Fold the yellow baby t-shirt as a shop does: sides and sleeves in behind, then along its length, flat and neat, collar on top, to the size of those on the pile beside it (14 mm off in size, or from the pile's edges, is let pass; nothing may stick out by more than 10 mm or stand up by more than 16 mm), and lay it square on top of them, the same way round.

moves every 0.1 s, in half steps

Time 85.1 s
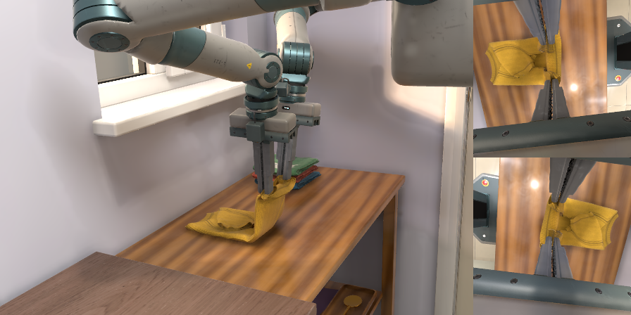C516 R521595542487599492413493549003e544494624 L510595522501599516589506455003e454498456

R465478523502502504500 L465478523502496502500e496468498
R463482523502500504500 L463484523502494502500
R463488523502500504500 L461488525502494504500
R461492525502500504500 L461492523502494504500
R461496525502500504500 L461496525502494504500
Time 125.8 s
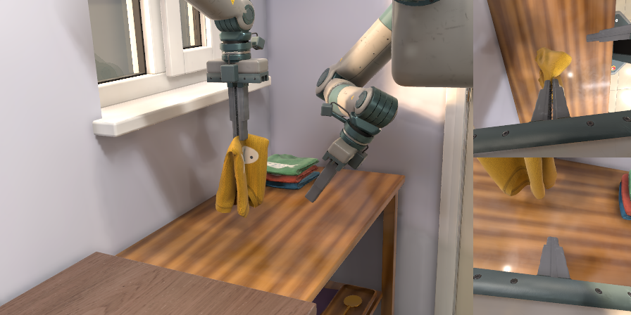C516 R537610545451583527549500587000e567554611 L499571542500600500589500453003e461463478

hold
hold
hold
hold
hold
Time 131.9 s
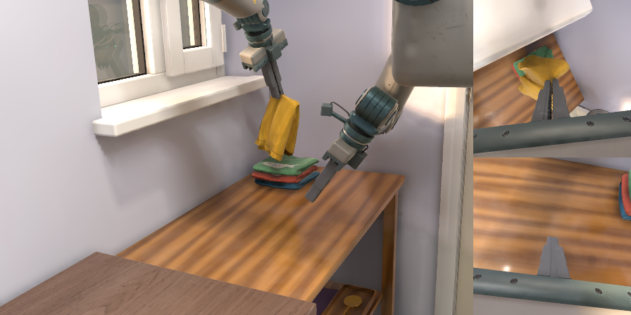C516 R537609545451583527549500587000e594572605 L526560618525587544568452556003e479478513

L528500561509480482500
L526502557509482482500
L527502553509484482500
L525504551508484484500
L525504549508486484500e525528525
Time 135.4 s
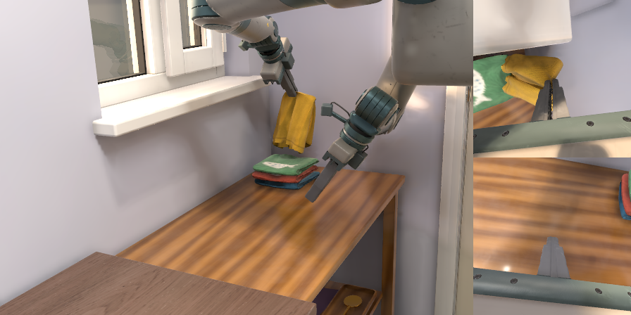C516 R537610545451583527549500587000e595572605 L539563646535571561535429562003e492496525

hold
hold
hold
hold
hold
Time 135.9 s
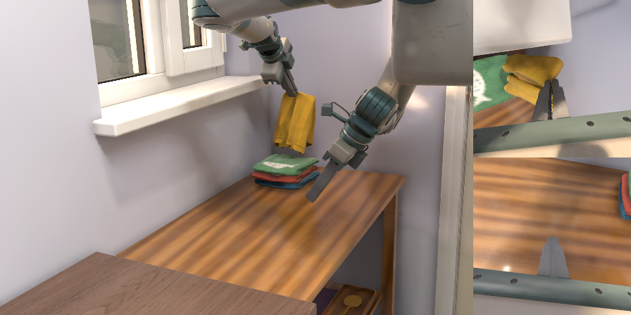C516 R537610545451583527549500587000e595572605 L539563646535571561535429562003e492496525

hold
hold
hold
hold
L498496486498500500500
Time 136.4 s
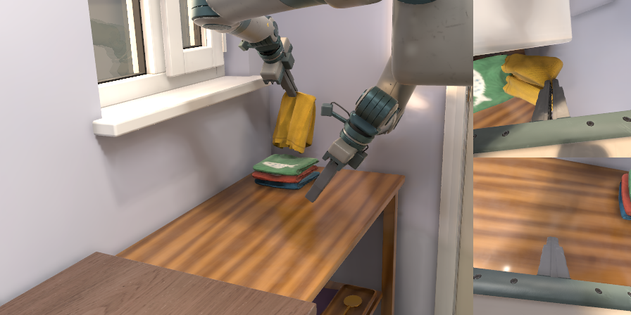C516 R537610545451583527549500587000e595572605 L539563646535571561535429562003e492496525

L493496474496500502500
L487496462494500504500
L485498454494500504500
L483498448492500504500
L482498441492500504500
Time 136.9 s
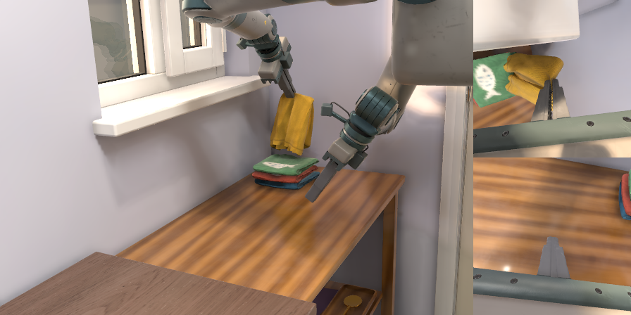C516 R537610545451583527549500587000e595572605 L536563639533574559536432564003e487492521

L480496437490500506500
L478496433490500506500
L476498427488500506500
L472498423488500506500
L472498419486500508500e467460461
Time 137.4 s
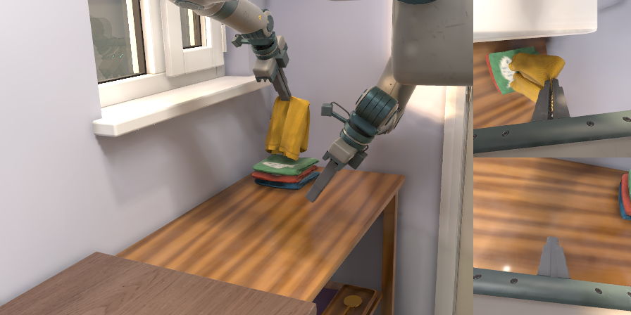C516 R537610545451583527549500587000e595572605 L532563626530579553539439569003e480484515

L468498415486500508500e469458463
L469498411486502508500e469456459
L467496409486502508500e469458457
L465498405484500508500e469464455
L463498403484500508500e467466449
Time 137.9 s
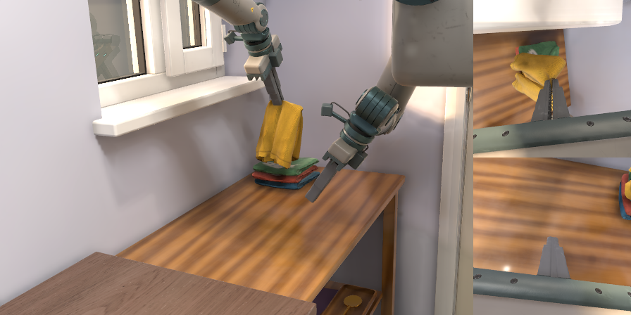C516 R537610545451583527549500587000e595572605 L525563608525585545542448574003e474475506

L461498401484500510500
L459500399484500510500
L459498397484500510500
L459498395484500508500
L455498393484500508500e474470441
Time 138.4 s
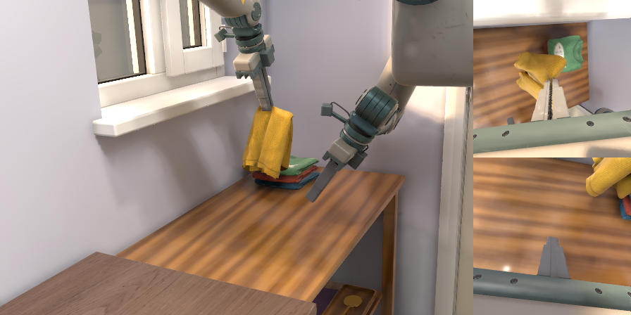C516 R537610545451583527549500587000e595572605 L516563588520591536545459580003e467467495

L453500389484500508500e476468439
L451502387484502510500
L451502385484502510500
L451504385484500510500
L451504385484500508500e480476431
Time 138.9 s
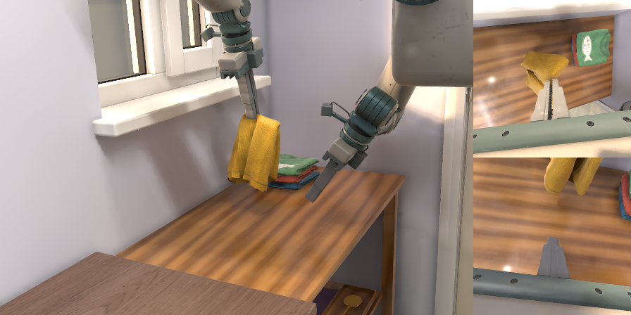C516 R537610545451583527549500587000e595572605 L506564565514596526547471583003e462460481

L451506385482500507500
L451504389484500508500
L451506391484500508500
L451506395486500510500e488484434
L453506399486500508500e492484440
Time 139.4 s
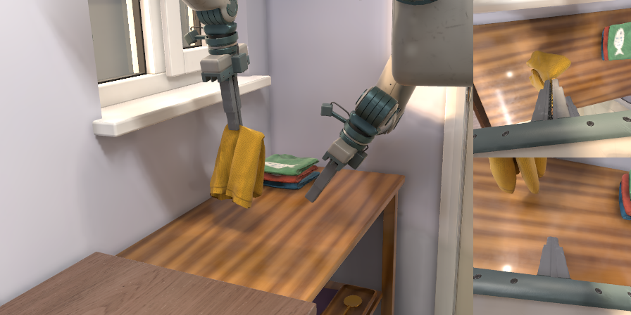C516 R537610545451583527549500587000e595572605 L496565545509598516548481586003e459456466

L455508405486500508500
L456506413486500508500
L458508417486500508500
L462508423488500506500e492510446
L464510427490500506500e488524440
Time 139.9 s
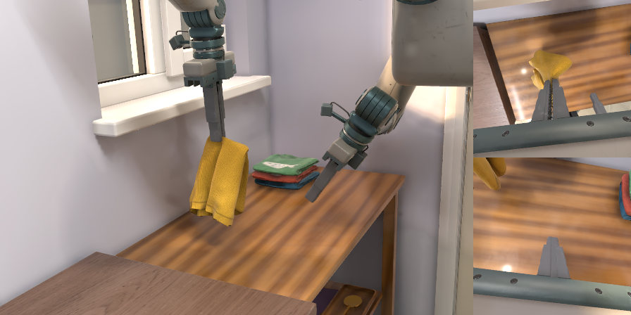C516 R537610545451583527549500587000e595572605 L487567526504600507549492587003e457454454

L466510433490500506500e489524448
L468510437490500506500e491520454
L470510443490500506500e491524456
L471512447492500504500e491534454
L475512451494500504500e493532456
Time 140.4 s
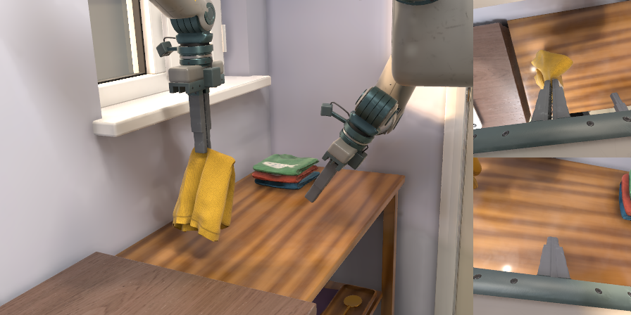C516 R537609545451583527549500587000e595572605 L479569512500600500549500587003e455459442

L477512453494500504500
L479512459494500504500
L481510463494500504500e497520472
L483510468494500504500e495528470
L485508472e497532472
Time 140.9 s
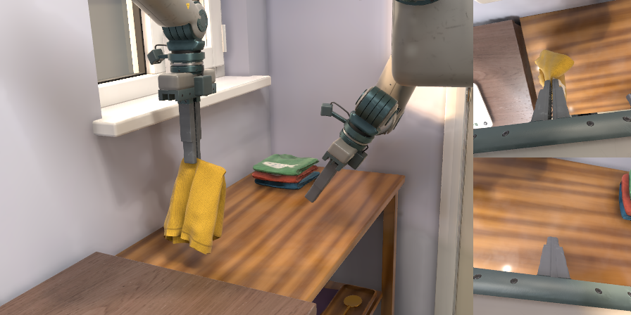C516 R537609545451583527549500587000e595572605 L474572503498600496549504587003e454464435

L489508474496500504500
L491506480
L494502486
hold
hold
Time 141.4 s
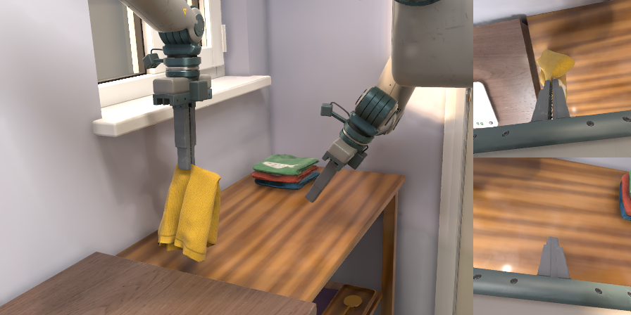C516 R537609545451583527549500587000e595572605 L472574500497600494549507587003e454466431

hold
hold
hold
L504498502
L504500504
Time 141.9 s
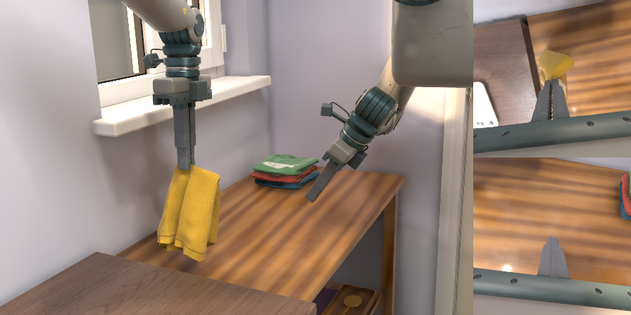C516 R537610545451583527549500587000e595572605 L472574499497600494549507587003e454466431

hold
hold
hold
hold
hold
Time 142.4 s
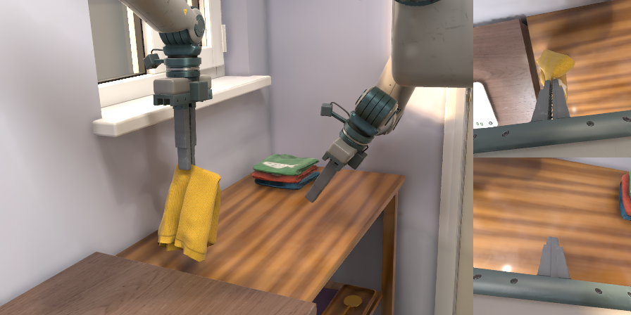C516 R537610545451583527549500587000e595572605 L472574500497600494549507587003e454467432

hold
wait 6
R502500500
Re504488500 Le498498506
Re506480502 Le496496508
R502500500e510470502 Le496492510
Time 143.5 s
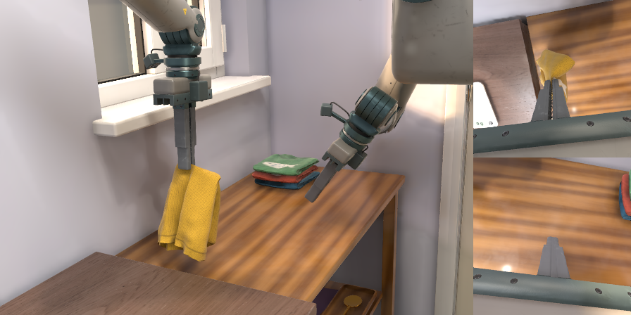C516 R537610545451583527549500587000e595571605 L472574500497600494549507587003e454466432

Re512466502 L504500500e496492512
Re514460502 L502500500e494488512
Re516454502 Le494486514
Re516450500 Le494486514
R502500498500500500500e514450500 Le496484514
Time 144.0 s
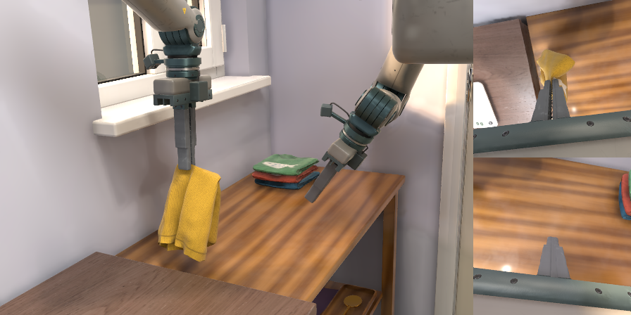C516 R537610545451583528549500587000e598563605 L472574500497600494549507587003e453463434

Re514450498 Le496486514
Re512450498 Le496484514
Re512450498 Le498484514
R502498500e510450498 Le498484514
Re510454498 Le498486512
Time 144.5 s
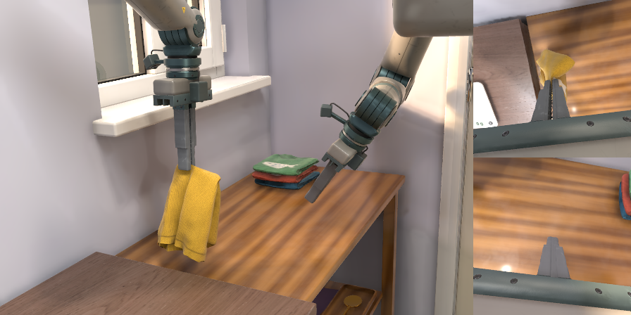C516 R537610545451583528549499587000e601553605 L472574500497600494549507587003e452460437

Re508458498 L504496500e500488510
Re506466498 Le500490508
Re504474498 Le500492508
R504496500
hold
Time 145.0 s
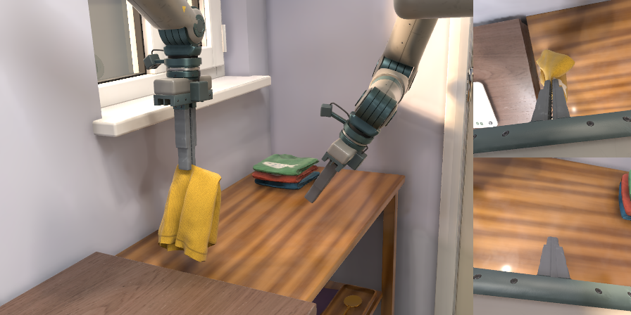C516 R537610545451583528549500587000e603547604 L472574500497600494549507587003e452458439

hold
L502496500
hold
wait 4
L508496496500496498500
L514496494498492496500e500514488
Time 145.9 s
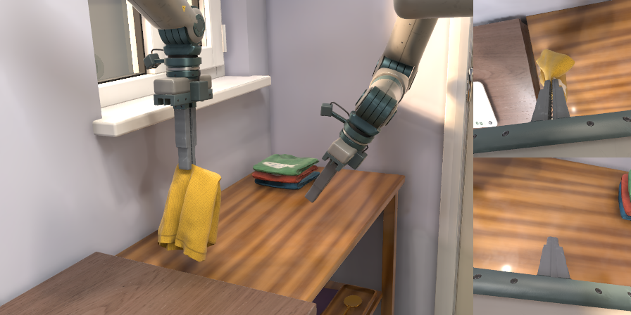C516 R537609545451583528549500587000e603546604 L472574500497600494548507587003e452458438

L520494491498488496500e501520480
L522494489498486494500e503526480
L526494487498484494500e503522482
L528494487498482494500e502514488
L532494487498480494500
